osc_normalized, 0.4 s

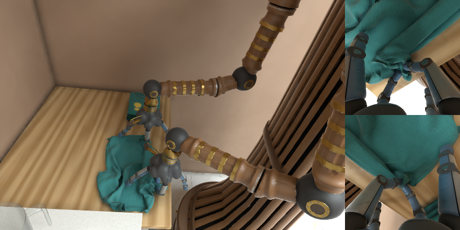R 531 -76 28, 3 3 -100, 13 -99 -3, 1, tips 0 -12 175, 129 0 171, 0 9 174, -116 0 177. L 434 168 14, 16 2 -99, 20 -98 2, 12, tips 0 16 174, 121 0 175, 0 -15 174, -120 0 175. Camera 410 694 827, 1 -77 -63, -99 -11 12

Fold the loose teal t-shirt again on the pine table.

[0.000, -0.001, 0.000, 0.000, 0.000, 0.000, 0.99, 0.000, 0.000, 0.000, 0.000, 0.000, 0.000, 0.000, 0.000, 0.000, 0.000, 0.000, 0.000, 0.002, 0.000, 0.003, 0.000, 0.000, 0.000, 1.00, 0.000, -0.067, -0.024, -0.033, 0.000, 0.011, 0.001, 0.083, -0.040, 0.025, 0.000, 0.008]
